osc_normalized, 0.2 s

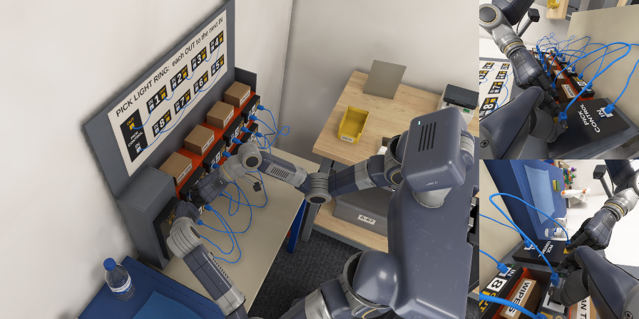R 640 69 269, 71 4 -70, -3 100 3, 22, tips 16 21 124, 15 72 126, 6 44 69, -10 41 61, -22 40 55. L 637 182 277, 65 -1 -76, 3 100 1, 3, tips 15 -35 123, 16 -61 124, 7 -45 63, -10 -43 55, -22 -42 50. Base. Camera 195 637 1280, 29 -58 -76, -89 -46 1

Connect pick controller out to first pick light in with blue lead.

[0.000, 0.000, 0.000, 0.000, 0.000, 0.000, 0.53, -0.004, 0.007, 0.000, 0.000, 0.000, 0.000, 0.003, 0.000, -0.006, 0.000, -0.002, 0.013, 0.001, -0.003, 0.014, 0.040, 0.009, 0.005, 0.019, -0.006, -0.026, 0.99, 0.006, -0.041, -0.024, 0.007, 0.042, -0.021, 0.000, 0.000, 0.000, 0.000, 0.000, 0.000, 0.000, 0.000, 0.000, 0.000, 0.000, 0.000]
